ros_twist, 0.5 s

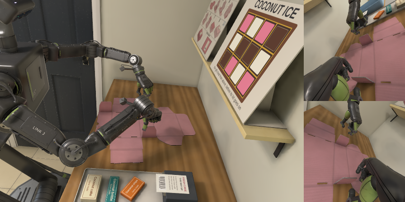R 591 -68 94, 5 8 -100, 50 86 9, 28, tips 16 17 107, 16 76 108, 7 44 75, -10 40 66, -21 39 59. L 590 189 95, 5 -7 -100, -50 86 -9, 27, tips 16 -17 106, 16 -76 107, 6 -43 74, -10 -40 66, -21 -39 60. Base. Camera 445 -849 706, 16 84 -51, 99 -13 10

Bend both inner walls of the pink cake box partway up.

right_twist: {linear: {x: -0.128, y: -0.176, z: -0.023}, angular: {x: 0.00, y: 0.01, z: 0.32}}
right_gripper: {position: 0.028}
right_thumb: {thumb_x: 0.000, thumb_y: 0.000, thumb_z: 0.000}
right_index: {index_x: 0.000, index_y: 0.000, index_z: 0.000}
right_middle: {middle_x: 0.000, middle_y: 0.000, middle_z: 0.000}
right_ring: {ring_x: 0.000, ring_y: 0.000, ring_z: 0.000}
right_little: {little_x: 0.000, little_y: 0.000, little_z: 0.000}
left_twist: {linear: {x: -0.127, y: 0.175, z: -0.026}, angular: {x: -0.01, y: -0.01, z: -0.32}}
left_gripper: {position: 0.027}
left_thumb: {thumb_x: 0.000, thumb_y: 0.000, thumb_z: 0.000}
left_index: {index_x: 0.000, index_y: 0.000, index_z: 0.000}
left_middle: {middle_x: 0.000, middle_y: 0.000, middle_z: 0.000}
left_ring: {ring_x: 0.000, ring_y: 0.000, ring_z: 0.000}
left_little: {little_x: 0.000, little_y: 0.000, little_z: 0.000}
cmd_vel: {linear: {x: 0.000, y: 0.000}, angular: {z: 0.000}}
